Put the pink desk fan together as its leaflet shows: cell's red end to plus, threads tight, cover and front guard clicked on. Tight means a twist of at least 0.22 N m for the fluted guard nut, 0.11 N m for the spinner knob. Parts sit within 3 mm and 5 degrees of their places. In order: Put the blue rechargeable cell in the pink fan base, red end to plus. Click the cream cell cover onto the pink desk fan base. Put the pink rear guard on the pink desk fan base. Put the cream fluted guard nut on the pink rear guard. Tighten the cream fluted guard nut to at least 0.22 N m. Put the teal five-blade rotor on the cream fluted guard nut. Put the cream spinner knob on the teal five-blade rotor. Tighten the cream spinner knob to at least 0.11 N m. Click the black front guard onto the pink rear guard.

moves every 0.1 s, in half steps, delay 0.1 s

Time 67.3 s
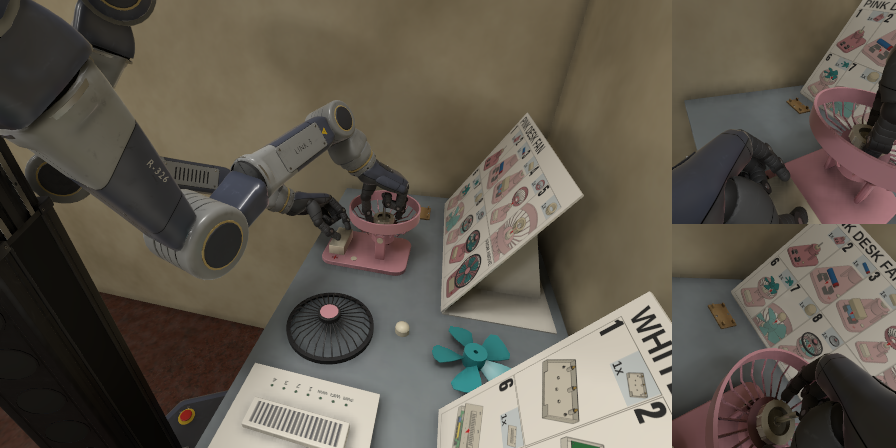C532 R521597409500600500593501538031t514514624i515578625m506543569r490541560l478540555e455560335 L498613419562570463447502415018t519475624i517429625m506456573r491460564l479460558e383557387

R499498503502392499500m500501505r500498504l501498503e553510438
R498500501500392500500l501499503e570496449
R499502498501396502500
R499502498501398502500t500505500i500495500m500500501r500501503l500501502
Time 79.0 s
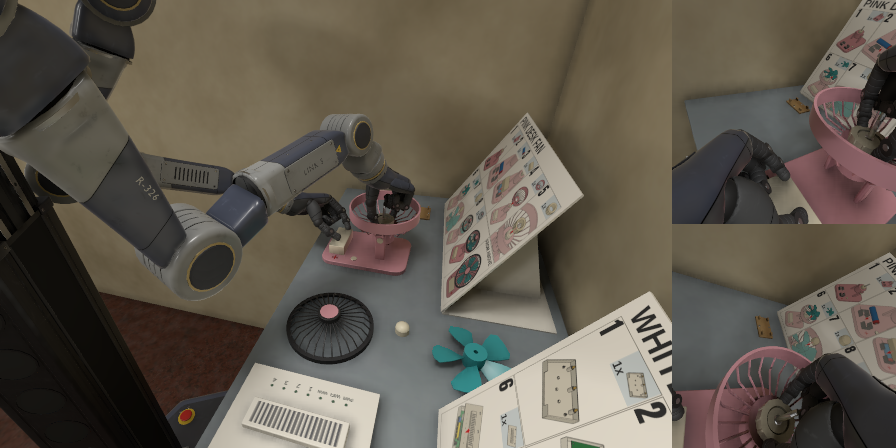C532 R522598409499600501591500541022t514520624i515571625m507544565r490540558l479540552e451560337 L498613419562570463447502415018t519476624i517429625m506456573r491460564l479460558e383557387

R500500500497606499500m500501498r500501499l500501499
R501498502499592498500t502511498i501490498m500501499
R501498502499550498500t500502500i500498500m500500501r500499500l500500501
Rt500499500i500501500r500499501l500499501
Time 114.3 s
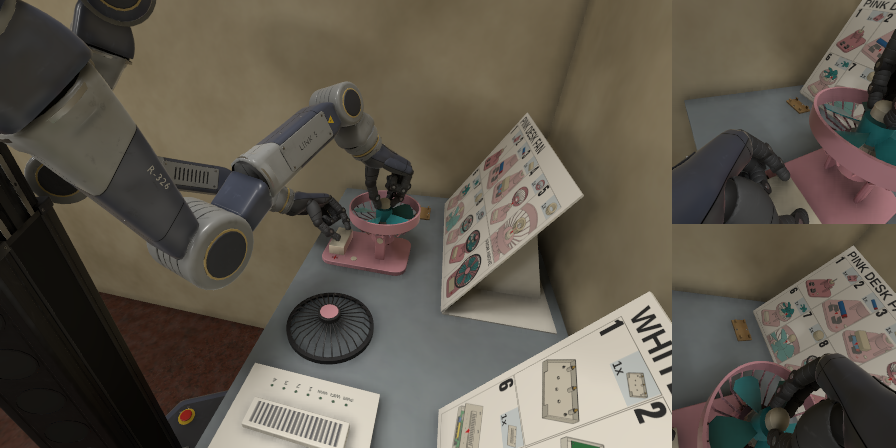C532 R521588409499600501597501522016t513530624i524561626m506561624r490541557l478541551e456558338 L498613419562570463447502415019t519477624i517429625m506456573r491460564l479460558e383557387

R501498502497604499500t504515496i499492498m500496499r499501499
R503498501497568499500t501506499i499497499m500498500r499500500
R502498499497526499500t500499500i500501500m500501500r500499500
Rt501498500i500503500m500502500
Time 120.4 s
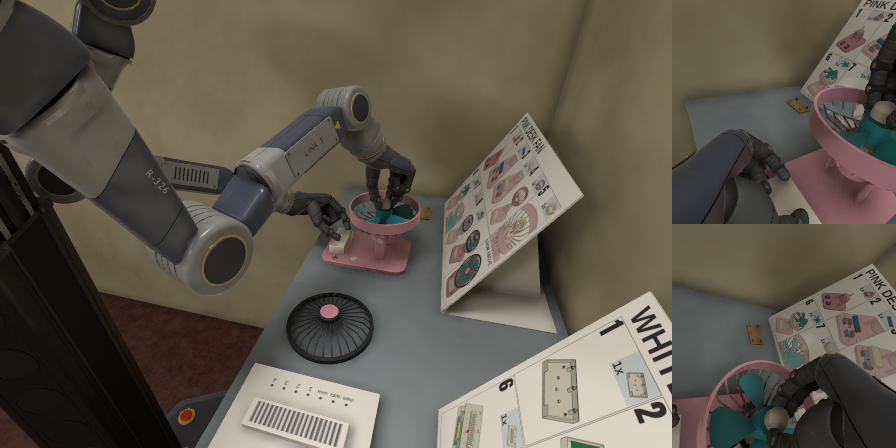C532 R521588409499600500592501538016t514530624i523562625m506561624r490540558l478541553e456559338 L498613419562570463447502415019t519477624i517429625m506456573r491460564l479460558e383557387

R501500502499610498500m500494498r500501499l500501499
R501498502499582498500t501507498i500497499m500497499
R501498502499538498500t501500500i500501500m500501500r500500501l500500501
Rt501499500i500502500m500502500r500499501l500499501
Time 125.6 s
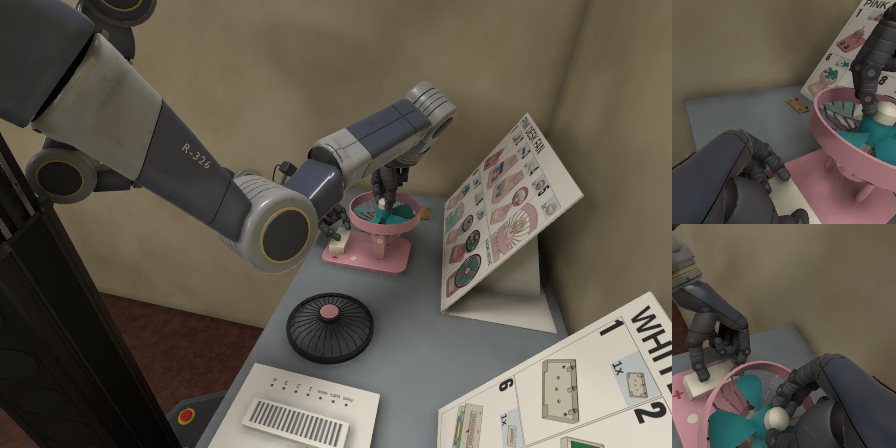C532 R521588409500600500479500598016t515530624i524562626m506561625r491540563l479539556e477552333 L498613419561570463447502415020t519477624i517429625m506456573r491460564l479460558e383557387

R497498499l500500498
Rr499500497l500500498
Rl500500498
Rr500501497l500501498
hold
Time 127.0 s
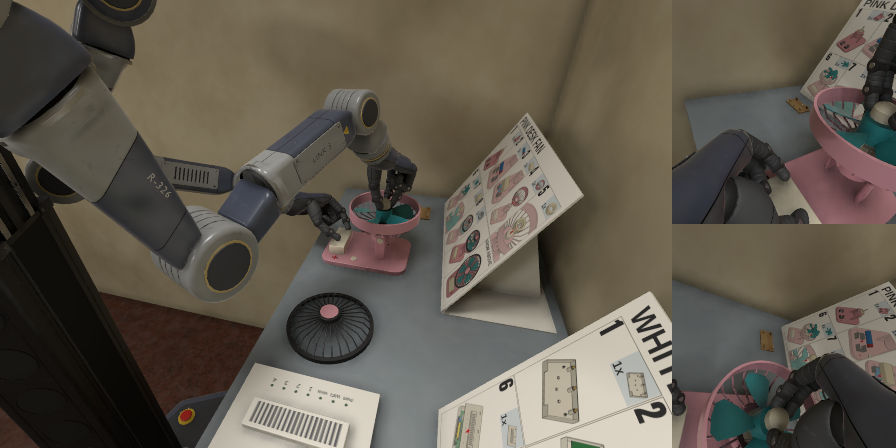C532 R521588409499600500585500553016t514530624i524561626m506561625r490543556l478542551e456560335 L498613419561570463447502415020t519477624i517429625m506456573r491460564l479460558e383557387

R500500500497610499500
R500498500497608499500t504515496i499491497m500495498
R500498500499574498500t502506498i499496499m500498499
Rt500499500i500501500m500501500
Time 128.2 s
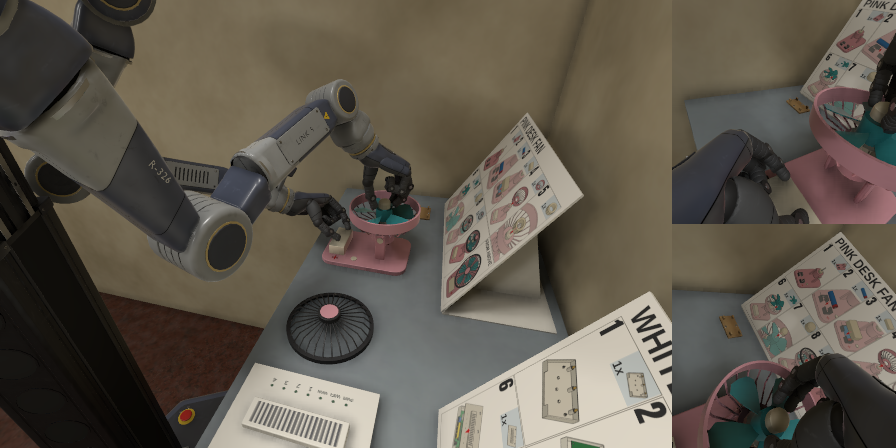C532 R521588409500600499587501550030t514523624i524569626m506569625r490541562l478540555e457560334 L498613419562570463447502415019t520477624i517429625m506456573r491460564l479460558e383557387

R500500500500394500500r500500502l500500502
R502500499501394502500t500501500i500498500r500500503l501499503
R500500500501394502500t500505500i500494500m500491500
R500500500501392502500t500505500m500490500
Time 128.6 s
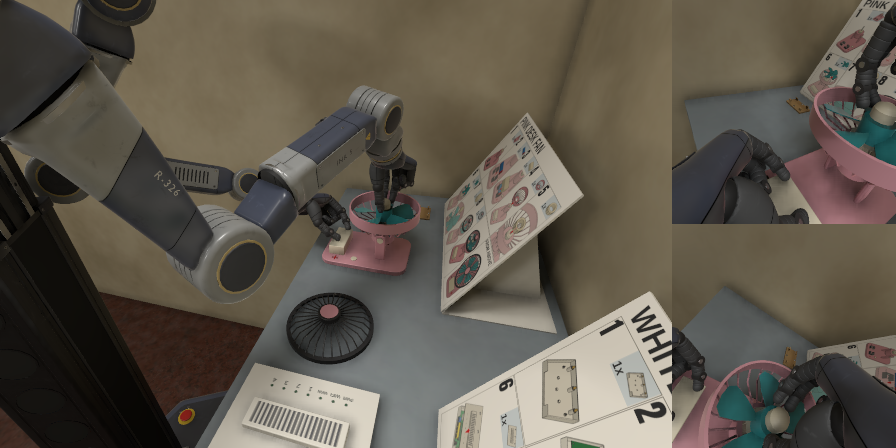C532 R521588409501600499525501597029t515525624i524568626m506569625r490541565l479539559e469557331 L498613419562570463447502415020t520477624i517429625m506456573r491460564l479460558e383557387

R500498500501418502500t500505500i500494500m500495500
R502498499502462503500t500502500i500495500m500501500
R499498498t501506498i499497498m500497498r500500499
Rt501511497i499495498m500494498r500500497l500500497
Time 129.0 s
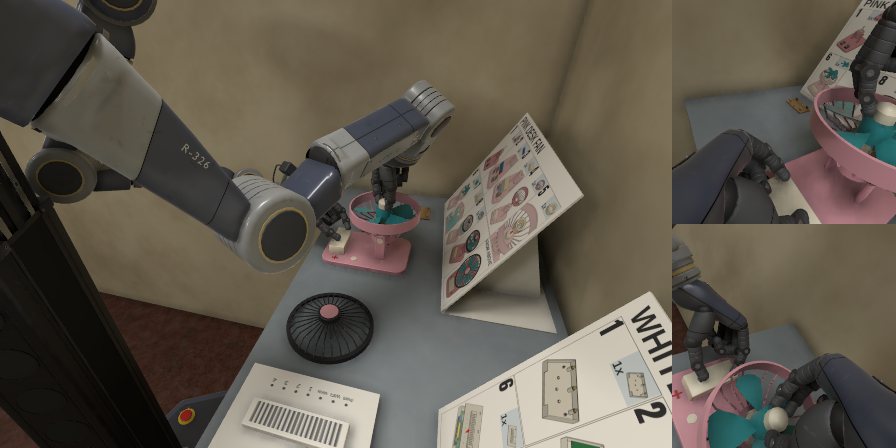C532 R521588409500600500478500598019t515528625i524562626m506563625r490541566l479539559e476552333 L498613419561570463447502415020t519477624i517429625m506456573r491460564l479460558e383557387

R499498498500502500500t501512497m500493498
R498498501500530500500i499494499r500500497
R498500501500574500500i499494498m500493497r500500497l501501498
R497500499500600500500l501501498
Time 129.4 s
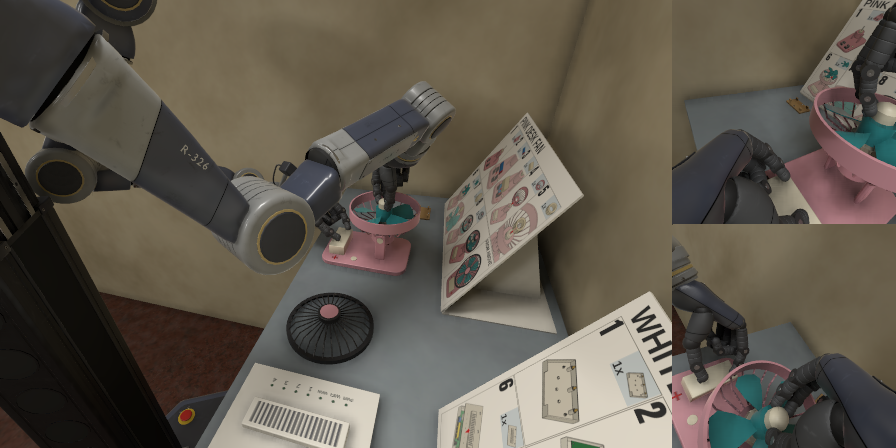C532 R521588409500600500495500600017t515530624i524562625m506561625r490540563l479539556e471556331 L498613419561570463447502415020t519478624i517429625m506456573r491460564l479460558e383557387

R499500498500606500500t501513496r500500497l501501498
R500498500500604500500t502515495i499493498m500492497l500500498e440520509
R498498501499604498500t502516495r500501497l500500498e441508530
R498498501499606498500l500500498
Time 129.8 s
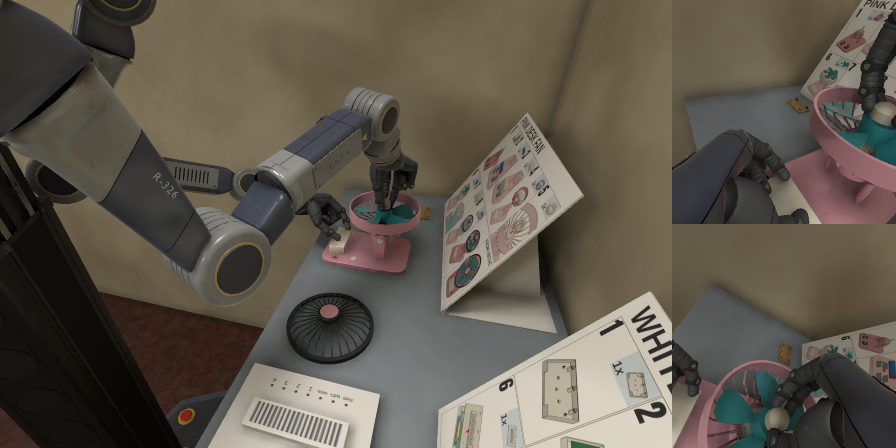C532 R521589409499600500567500574016t514530624i524562625m506561625r490540560l479540554e458561332 L498613419562570463447502415020t520477624i517429625m506456573r491460564l479460558e383557387

R500500500499610498500i498493498m500491496r500501498
R500498500499610498500t503515495r500501498l500501499
R500498500498610501500
R500498500497590499500t502509498i499496499m500495498
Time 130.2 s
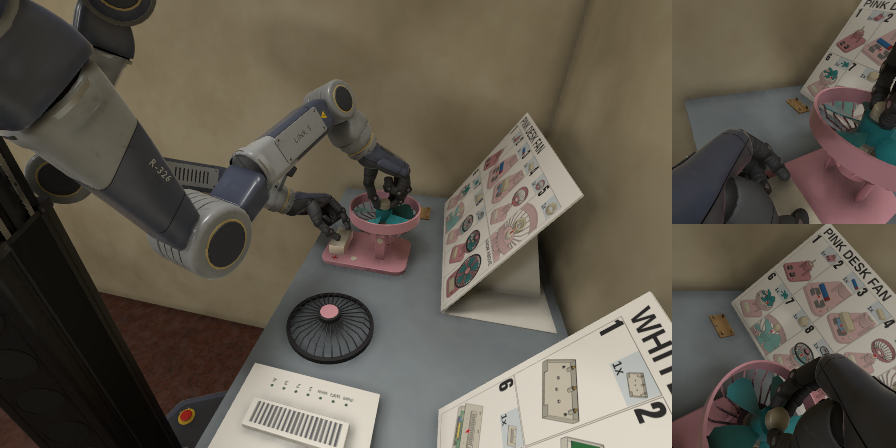C532 R521589409500600500600500502016t514530624i524562625m506561625r490542557l479541552e456555344 L498613419562570463447502415020t520477624i517429625m506456573r491460564l479460558e383557387

R500498500499548498500t500501500i500499500m500499500r500500501l500499500
Rt500499500i500501500m500502500
R500498500t500498500i500503500m500503500
R500500500498478501500t500497500i500504500m500504500
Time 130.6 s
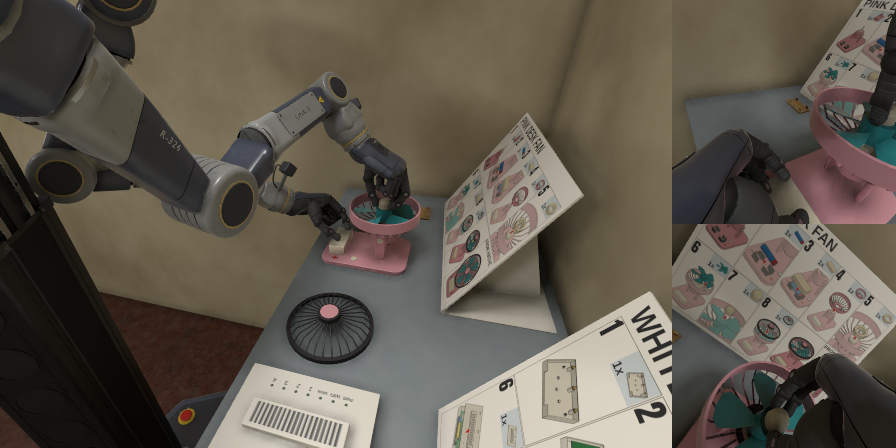C532 R521588409500600500596500471020t513528624i524563625m506563625r490542558l478540552e457551349 L498613419562570463447502415020t520477624i517429625m506456573r491460564l479460558e383557387

R500500500498436501500t501496500i500506500m500506500r500499502l501500502
R499500498500404500500m500505500
R501500497500392500500t501499500m500503500r500497504l500499505
R501500497500390500500l500499503
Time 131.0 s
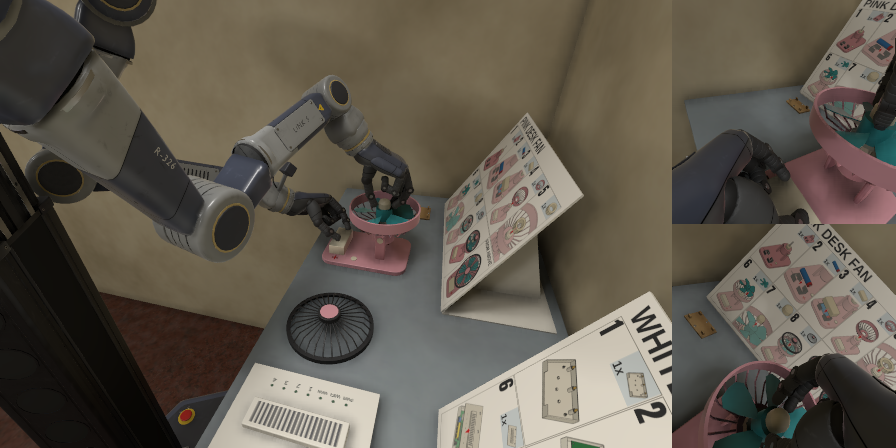C532 R521588409500600499597500523030t514524624i524569625m506569625r490541560l479540554e456559337 L498613419562570463447502415020t520477624i517429625m506456573r491460564l479460558e383557387

R500500500502392499500r500499503e527512453
R500500500503394501500r500500502l500500502e547502459
R502500499501396502500r500500502l500500503
R502500499501396502500t501505500i499495500m500495500r500501503
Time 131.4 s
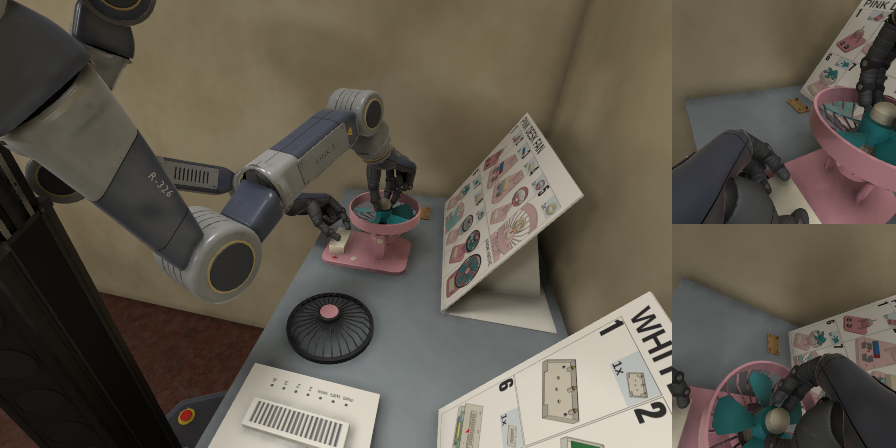C532 R521589409500600499550501586030t514524624i524569625m506569625r490539563l478539557e465560329 L498613419562570463447502415020t520477624i517429625m506456573r491460564l479460558e383557387

R500500500501392502500
R500498500501404502500t500505500i500495500m500495500
R500498500503446501500t500501500i500495500m500495500
R500498500501482502500t499500500i500497500m500497500
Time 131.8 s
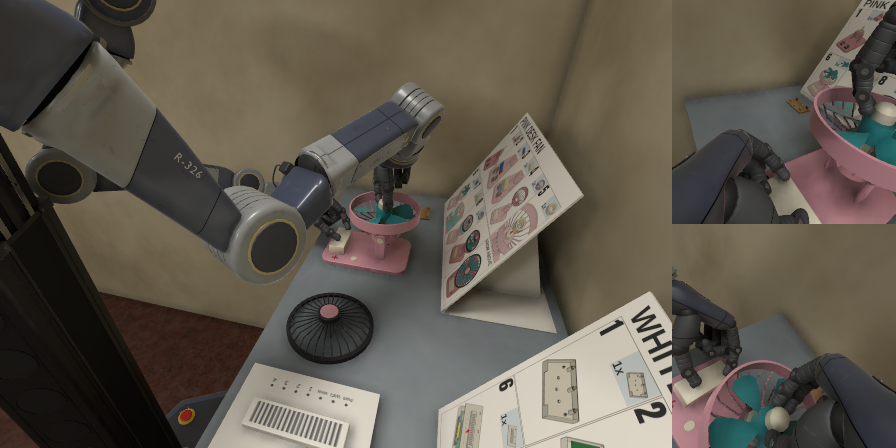C532 R521588409501600500481500598021t515528625i524564626m506564625r490540566l478539559e476553332 L498613419561570463447502415020t520477624i517429625m506456573r491460564l479460558e383557387

Rt500506498i499498499m500498499
Rt501513497i499495498m500496498r500500497l501500498
Rt502518494i499493497m499494496
R500498500500502500500t502516495r500500497l501501497
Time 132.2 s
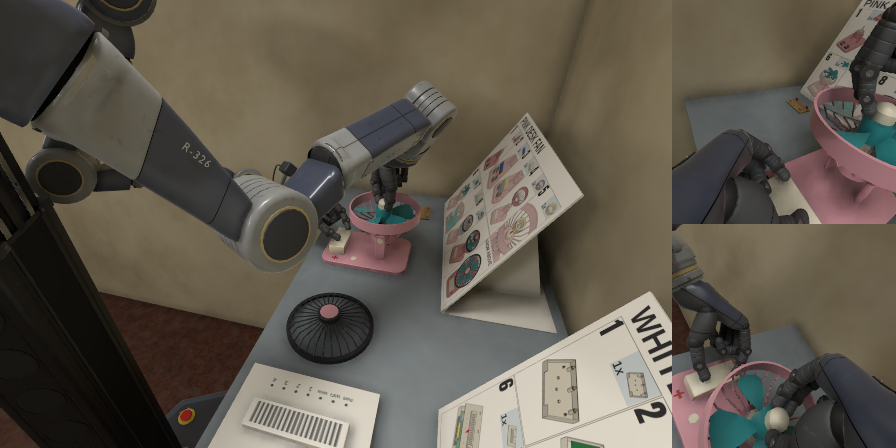C532 R521589409500600500478500598018t515530624i523563625m506562625r490540564l479539558e477552333 L498613419562570463447502415020t520477624i517429625m506456573r491460564l479460558e383557387

R498498501500534500500t502516495i499491497m500493497r500500497
R498498501500578500500r500500497l500500498
R498498501500602500500r500500497l500500498
R498498501502606499500r500500497l500500498
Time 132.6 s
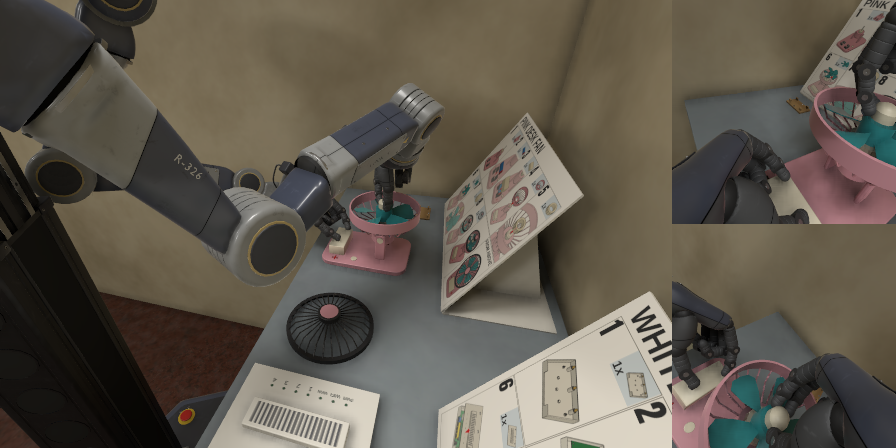C532 R521589409500600499516501599016t515531624i524562625m507562624r491540561l479540555e468558329 L498613419561570463447502415020t519477624i517429625m506456573r491460564l479460558e383557387

R498498501501606497500e435520512
R498498501499606498500r500501498l500501498
R498498501500606500500
R501500502499608498500
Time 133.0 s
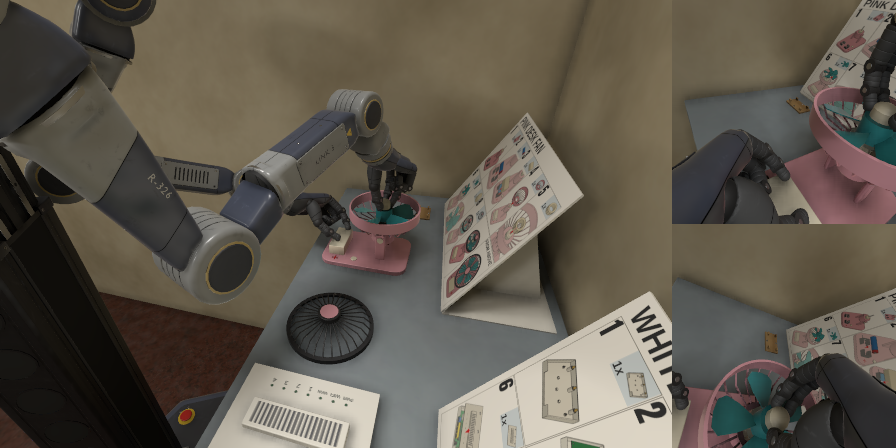C532 R521589409499600500582501558016t514531624i524562625m507562625r491540558l479541553e458560333 L498613419562570463447502415020t520477624i517429625m506456573r491460564l479460558e383557387

R501500502499610498500r499501499l500501499
R501498502499612498500
R500498500499586498500t502508498i499496499m500497499
R500498500499542498500t501500500i500501500m500500501r501499501l500499501
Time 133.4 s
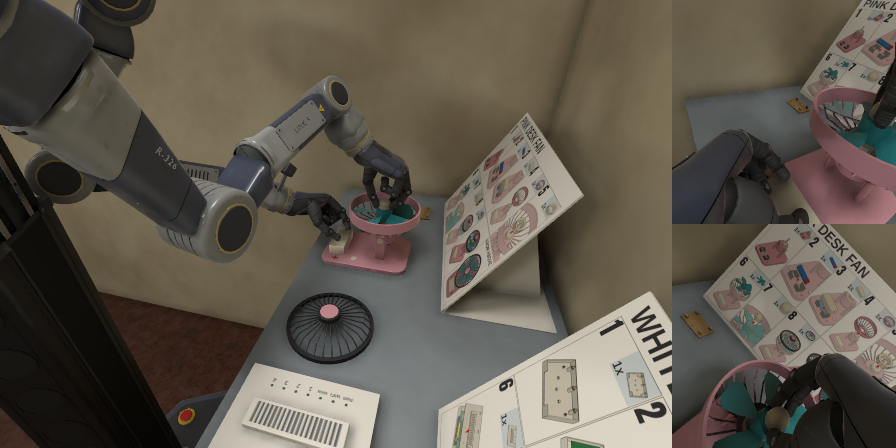C532 R521589409500600500598501482016t514530624i524562625m507562624r490541557l478542552e458553347 L498613419562570463447502415020t520477624i517429625m506456573r491460564l479460558e383557387

Rt500499500i500502500m500502500
Rt500498500i500503500m500503500
R500500500500476500500t501497500i500504500m500504499
R500500500498432501500t501497500
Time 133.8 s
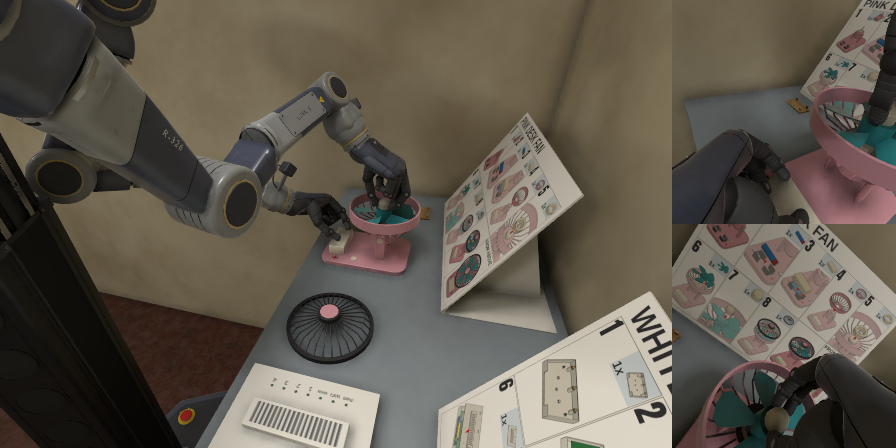C532 R521588409500600500597500474022t514527624i524565625m507564625r491540558l478541553e458553347 L498613419562570463447502415020t520477624i517429625m506456573r491460564l479460558e383557387

R499500498498400501500m500503500r500500501
R501500497500392500500i500502500r499499502l500500502
R502500499502392499500m500502501r499501505l500500503
R500500500503392501500r499501504l500499503e525512454
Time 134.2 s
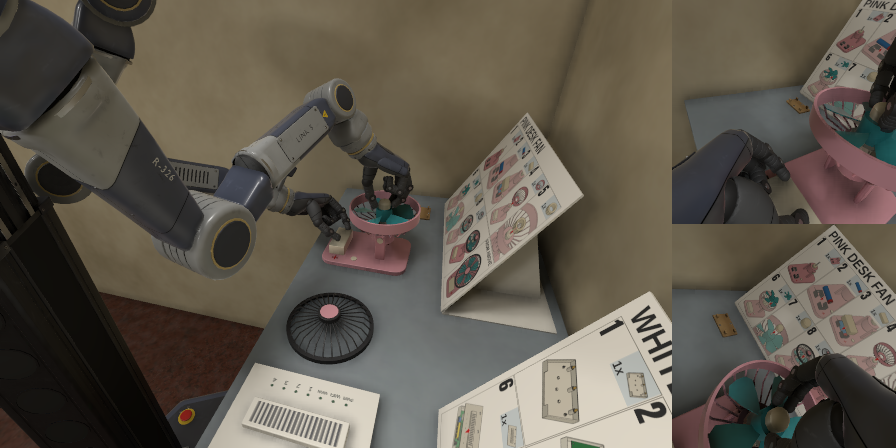C532 R521589409500600499590501544028t515525624i524568625m507568625r490540559l478541554e458560333 L498613419562570463447502415020t520477624i517429625m506456573r491460564l479460558e383557387

R500500500501394502500r500499503l500500503
R500500500501396502500r500500502
R500500500503394501500t500504500i500495500m500495500r500500503l501499503
R500500500503392501500t500509500i500491500
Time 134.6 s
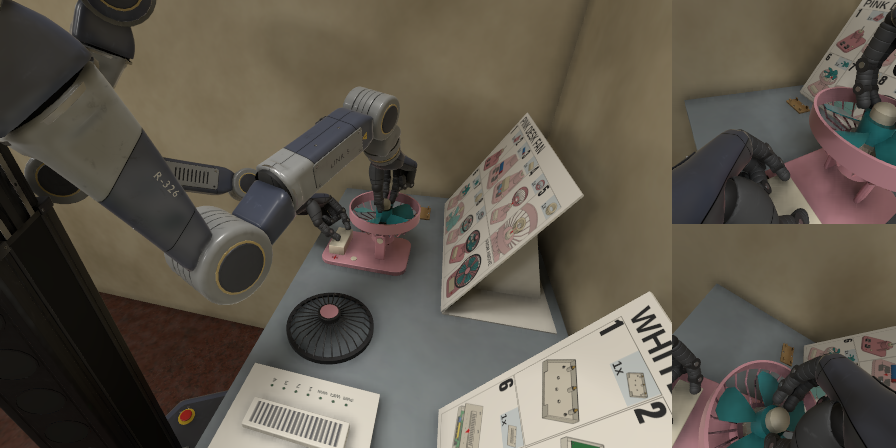C532 R521589409500600499531501595028t515525624i524568625m507569625r490540564l478540557e468558330 L498613419562570463447502415020t520477624i517429625m506456573r491460564l479460558e383557387

R500498500501408502500t500504500i499496500m500495500l501499502
R502496499501450502500t500499500i499496500m500499500
Rt500504499i499499500m499497499
Rt501512497i499495499m499495498r500500498l500500498
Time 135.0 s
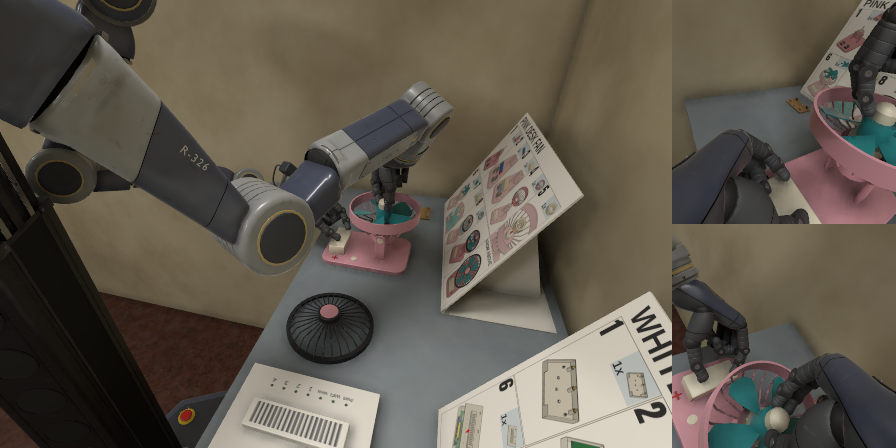C532 R521588409501600500479500598021t515528624i524563626m507564626r490540566l479539560e476552333 L498613419561570463447502415020t520478624i517429625m506456573r491460564l479460558e383557387

Rt501514496i499495498m500494497r500500497
R500500500500516500500t501512497i499494498m500495498r500500497l501500497
R498500501500558500500i499493498m500494498r500500497
R498500501500594500500t500512497r500500497l501501498
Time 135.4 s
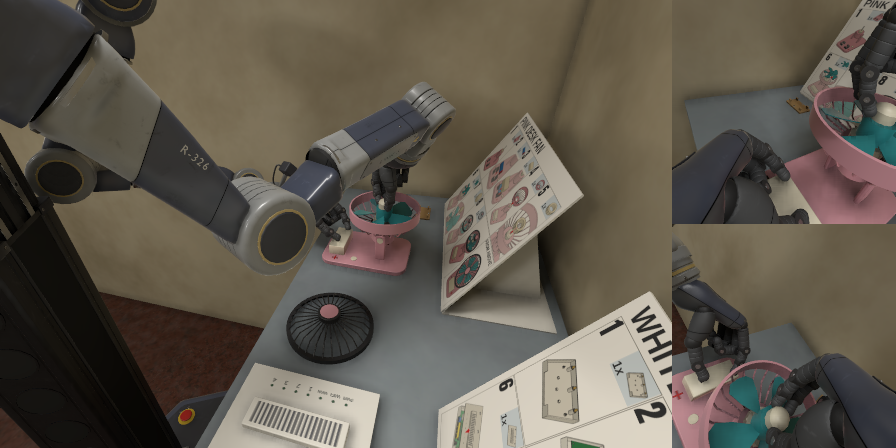C532 R521589409500600500489500599017t515530624i524562625m506563625r490540563l479539557e472555331 L498613419561570463447502415020t520477624i517429625m506456573r491460564l479460558e383557387

R500500500500606500500t501513496r500500497l500500498
R500498500500606500500t502516496i499492498m500493498r500500497l500500498e440522502
R500500500499604498500t502517495m500492497l500500498e443510522
R500500500499604498500i499492497r500501497l500501498
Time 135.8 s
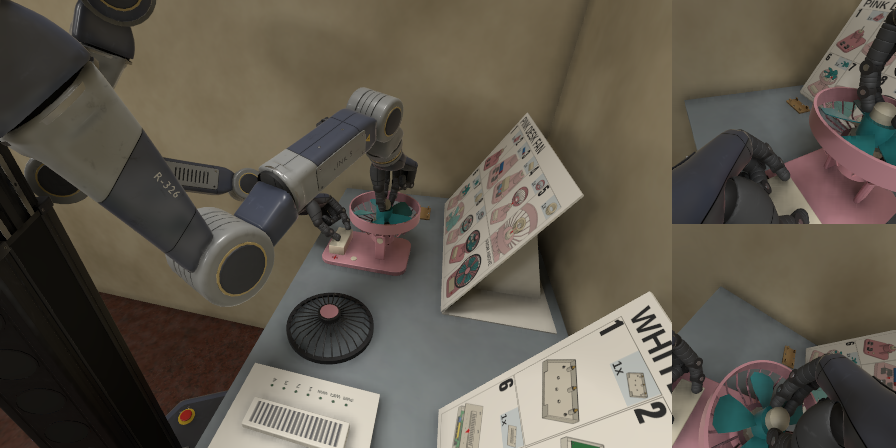C532 R521589409499600500563500578017t514530624i524562625m506563625r490540559l479540554e459561331 L498613419562570463447502415020t520477624i517429625m506456573r491460564l479460558e383557387

R500500500500608500500l500501498
R500500500498610501500
R500498500497610499500
R500498500497600499500t502512497i499495499m499495498r500501499l500501499
